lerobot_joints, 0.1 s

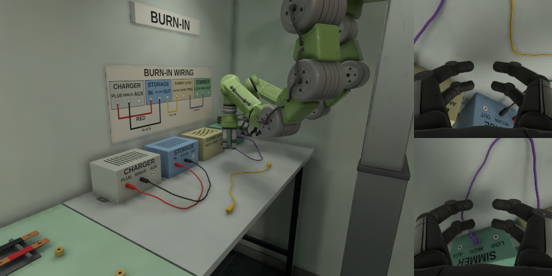R joints 8 -24 54 81 123 144 46, 425 -249 83, 0 0 -100, 37 93 0, 28, tips 18 -22 131, 18 22 131, -18 21 130, -18 -22 131. L joints -31 -12 45 80 122 146 94, 411 0 85, 0 -1 -100, -53 85 -1, 27, tips 19 22 131, 18 -21 130, -18 -22 131, -18 22 131. Torso joints 805. Base. Camera -92 898 397, 55 -80 -25, -82 -57 1
{"right_j1.pos": 8.3, "right_j2.pos": -23.6, "right_j3.pos": 53.9, "right_j4.pos": 80.7, "right_j5.pos": 122.7, "right_j6.pos": 144.1, "right_j7.pos": 46.2, "right_grip.pos": 22, "right_thumb_x.pos": 18.4, "right_thumb_y.pos": -21.9, "right_thumb_z.pos": 130.7, "right_index_x.pos": 18.4, "right_index_y.pos": 21.8, "right_index_z.pos": 130.5, "right_middle_x.pos": -18.4, "right_middle_y.pos": 21.4, "right_middle_z.pos": 130.4, "right_ring_x.pos": -18.4, "right_ring_y.pos": -21.7, "right_ring_z.pos": 130.7, "left_j1.pos": -30.7, "left_j2.pos": -12.0, "left_j3.pos": 44.5, "left_j4.pos": 79.9, "left_j5.pos": 121.5, "left_j6.pos": 146.3, "left_j7.pos": 94.0, "left_grip.pos": 22, "left_thumb_x.pos": 18.6, "left_thumb_y.pos": 21.9, "left_thumb_z.pos": 130.9, "left_index_x.pos": 18.4, "left_index_y.pos": -21.4, "left_index_z.pos": 130.3, "left_middle_x.pos": -18.4, "left_middle_y.pos": -21.9, "left_middle_z.pos": 130.7, "left_ring_x.pos": -18.4, "left_ring_y.pos": 21.9, "left_ring_z.pos": 130.7, "t1.pos": 804.8, "forward.pos": 0.0, "left.pos": 0.0, "turn_left.pos": 0.0}

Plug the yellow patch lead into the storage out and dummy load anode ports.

{"right_j1.pos": 5.4, "right_j2.pos": -24.0, "right_j3.pos": 52.6, "right_j4.pos": 82.9, "right_j5.pos": 121.5, "right_j6.pos": 146.2, "right_j7.pos": 54.5, "right_grip.pos": 22, "right_thumb_x.pos": 18.5, "right_thumb_y.pos": -21.8, "right_thumb_z.pos": 130.7, "right_index_x.pos": 18.4, "right_index_y.pos": 21.7, "right_index_z.pos": 130.6, "right_middle_x.pos": -18.4, "right_middle_y.pos": 22.2, "right_middle_z.pos": 130.4, "right_ring_x.pos": -18.4, "right_ring_y.pos": -21.5, "right_ring_z.pos": 130.7, "left_j1.pos": -26.1, "left_j2.pos": -17.0, "left_j3.pos": 46.1, "left_j4.pos": 84.1, "left_j5.pos": 119.0, "left_j6.pos": 149.0, "left_j7.pos": 96.6, "left_grip.pos": 22, "left_thumb_x.pos": 18.6, "left_thumb_y.pos": 21.8, "left_thumb_z.pos": 130.9, "left_index_x.pos": 18.4, "left_index_y.pos": -21.3, "left_index_z.pos": 130.1, "left_middle_x.pos": -18.4, "left_middle_y.pos": -22.5, "left_middle_z.pos": 130.8, "left_ring_x.pos": -18.4, "left_ring_y.pos": 22.6, "left_ring_z.pos": 130.8, "t1.pos": 804.8, "forward.pos": 0.1, "left.pos": 0.0, "turn_left.pos": 0.0}
